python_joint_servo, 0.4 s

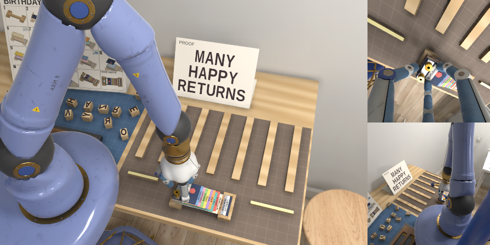R joints 32 28 -10 140 21 13 9, 279 -191 59, -1 0 -100, 33 -94 0, 43, tips 0 -32 146, 25 12 150, -26 13 150. Torso joints 579. Base. Camera -47 -514 896, 46 42 -78, 60 -80 -7
arm.servo_j([0.554, 0.495, -0.175, 2.447, 0.368, 0.227, 0.162])
arm.gripper.move(0.043)
arm.move_thumb(0.000, -0.032, 0.146)
arm.move_index(0.025, 0.012, 0.150)
arm.move_middle(-0.026, 0.013, 0.150)
torso.move(0.579)
base.move(0.000, 0.000, 0.000)

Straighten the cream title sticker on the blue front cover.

arm.servo_j([0.557, 0.499, -0.178, 2.436, 0.366, 0.232, 0.159])
arm.gripper.move(0.034)
arm.move_index(0.017, 0.012, 0.148)
arm.move_middle(-0.018, 0.012, 0.149)
